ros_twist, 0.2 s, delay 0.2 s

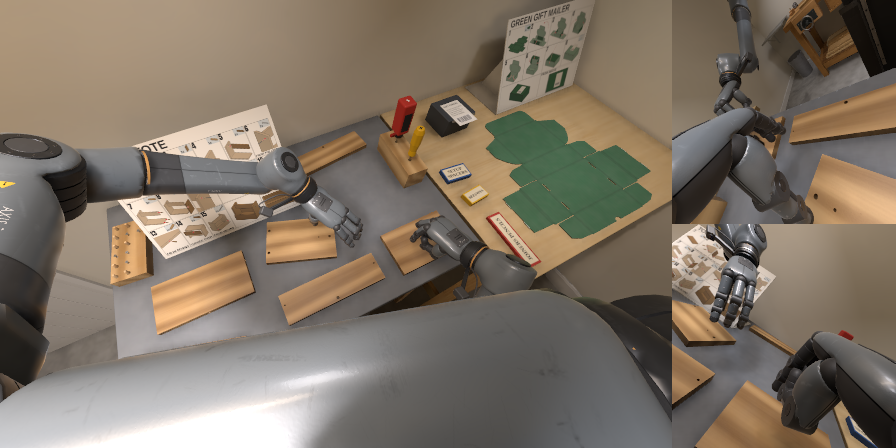R 351 -260 93, 37 27 -89, 83 32 45, 0, tips 23 44 80, 23 47 123, 6 44 75, -13 40 67. L 406 -50 95, 2 -16 -99, 62 78 -11, 96, tips 17 12 122, 29 -106 124, 6 -107 124, -18 -106 121. Base. Head -9 62. Camera 113 -10 699, 46 -7 -89, -16 -99 0

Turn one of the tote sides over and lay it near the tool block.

right_twist: {linear: {x: 0.000, y: 0.000, z: 0.000}, angular: {x: 0.00, y: 0.00, z: 0.00}}
right_gripper: {position: 0.000}
right_thumb: {thumb_x: 0.000, thumb_y: 0.000, thumb_z: 0.000}
right_index: {index_x: 0.000, index_y: 0.000, index_z: 0.000}
right_middle: {middle_x: 0.000, middle_y: 0.000, middle_z: 0.000}
right_ring: {ring_x: 0.000, ring_y: 0.000, ring_z: 0.000}
left_twist: {linear: {x: -0.130, y: -0.026, z: -0.027}, angular: {x: 0.17, y: -0.08, z: -0.73}}
left_gripper: {position: 0.096}
left_thumb: {thumb_x: 0.000, thumb_y: 0.000, thumb_z: 0.000}
left_index: {index_x: 0.000, index_y: 0.000, index_z: 0.000}
left_middle: {middle_x: 0.000, middle_y: 0.000, middle_z: 0.000}
left_ring: {ring_x: 0.000, ring_y: 0.000, ring_z: 0.000}
cmd_vel: {linear: {x: 0.000, y: 0.000}, angular: {z: 0.00}}
head: {pan: 0.00, tilt: 0.00}
